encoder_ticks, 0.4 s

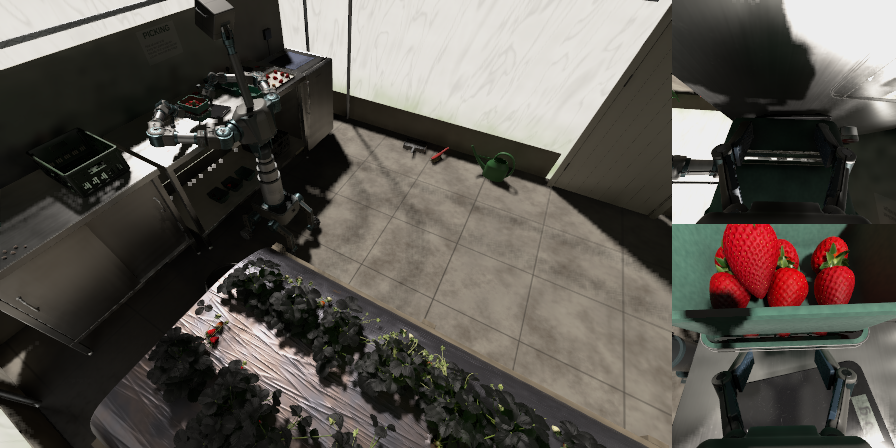R joints 100 42 -82 91 -57 67 -47, 546 -63 265, -4 70 -71, 100 5 0, 77. L joints 111 45 -97 97 130 -56 135, 539 74 266, 3 -70 -71, 100 4 0, 77. Torso joints 248. Base. Camera -1263 1242 1360, 32 -57 -76, -87 -49 -1
3187,2521,1112,3089,1404,2805,1513,77,3312,2563,942,3152,3522,1406,3583,77,248,0,0,2048

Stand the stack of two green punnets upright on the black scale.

3172,2598,1132,3007,1458,2915,1372,76,3311,2409,936,3098,3482,1483,3684,76,249,0,0,2048
